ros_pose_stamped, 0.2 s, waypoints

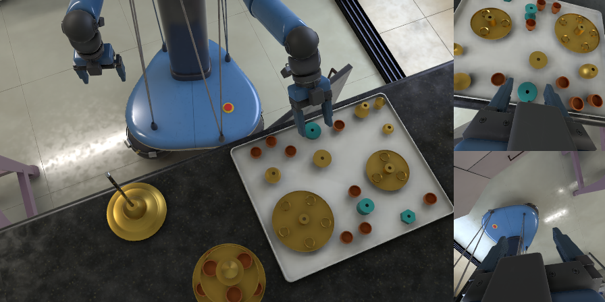R 240 -220 -1, 0 0 -100, 0 -100 0, 94. L 457 338 46, 61 20 -76, 31 -95 0, 65. Base. Camera 910 74 1062, -37 3 -93, 8 100 0
right_pose: {position: {x: 0.2400, y: -0.2199, z: -0.0007}, orientation: {x: 1.000, y: 0.000, z: 0.000, w: 0.000}}
right_gripper: {position: 0.0940}
left_pose: {position: {x: 0.4568, y: 0.3381, z: 0.0459}, orientation: {x: -0.928, y: -0.146, z: -0.339, w: 0.052}}
left_gripper: {position: 0.0652}
base: {forward: 0.0000, left: 0.0000, turn_left: 0.000}

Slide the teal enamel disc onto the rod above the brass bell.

left_pose: {position: {x: 0.4578, y: 0.3371, z: 0.0456}, orientation: {x: -0.928, y: -0.146, z: -0.339, w: 0.052}}
base: {forward: 0.0000, left: 0.0001, turn_left: 0.000}
